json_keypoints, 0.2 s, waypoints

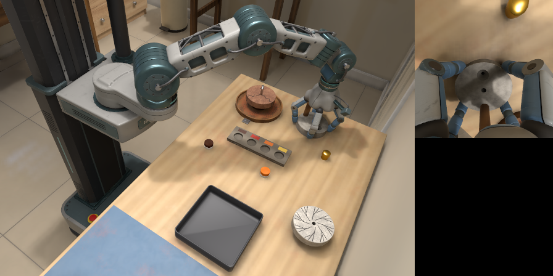R 608 331 22, 0 -1 -100, -98 -19 0, 96, tips 0 -57 157, 57 0 157, 0 57 157, -58 0 158. Base. Camera 671 -549 791, -32 60 -74, 86 51 5
{"arm": {"points": [607.6, 331.4, 142.3, 664.5, 341.5, 22.2, 550.7, 319.5, 22.4], "thumb": [0.0, -57.5, 156.7], "index": [57.1, 0.0, 157.4], "middle": [0.0, 57.4, 157.4], "ring": [-57.9, 0.0, 157.6]}, "base": [0.0, 0.0, 0.000]}

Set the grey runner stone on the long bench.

{"arm": {"points": [607.6, 331.5, 141.0, 657.8, 340.3, 21.0, 557.7, 320.9, 21.0], "thumb": [0.0, -47.5, 155.2], "index": [40.6, 0.0, 153.9], "middle": [0.0, 40.9, 153.9], "ring": [-42.8, 0.0, 154.6]}}
